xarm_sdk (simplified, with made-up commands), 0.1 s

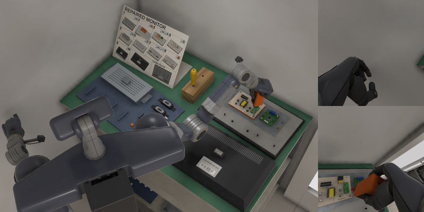R 227 -771 205, 2 -3 -100, -20 -98 2, 35, tips 11 19 124, 25 69 125, 6 71 125, -10 44 56, -22 42 50. L 499 271 209, 57 0 -82, -82 0 -57, 6, tips 17 -32 107, 18 -62 108, 6 -43 74, -10 -40 66, -21 -39 59. Base. Camera -641 1 1643, 56 -19 -81, -38 -93 -5
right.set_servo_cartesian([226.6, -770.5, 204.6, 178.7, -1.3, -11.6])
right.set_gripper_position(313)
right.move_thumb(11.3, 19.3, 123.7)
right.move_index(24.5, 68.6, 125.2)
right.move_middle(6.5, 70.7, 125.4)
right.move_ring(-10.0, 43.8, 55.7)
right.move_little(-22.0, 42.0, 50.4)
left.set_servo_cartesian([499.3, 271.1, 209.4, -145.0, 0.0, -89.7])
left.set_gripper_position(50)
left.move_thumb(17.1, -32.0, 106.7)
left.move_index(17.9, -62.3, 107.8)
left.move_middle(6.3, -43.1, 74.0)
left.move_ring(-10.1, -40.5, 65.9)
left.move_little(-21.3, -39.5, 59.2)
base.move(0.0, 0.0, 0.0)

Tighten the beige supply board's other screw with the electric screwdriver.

right.set_servo_cartesian([224.6, -769.4, 193.5, 179.3, -0.7, -12.2])
right.set_gripper_position(182)
right.move_thumb(19.3, 59.4, 109.8)
right.move_index(21.5, 49.8, 119.2)
right.move_middle(5.4, 51.1, 117.8)
right.move_ring(-9.8, 43.2, 56.0)
right.move_little(-21.7, 42.0, 50.4)
left.set_servo_cartesian([499.3, 270.2, 209.7, -145.1, 0.0, -89.7])
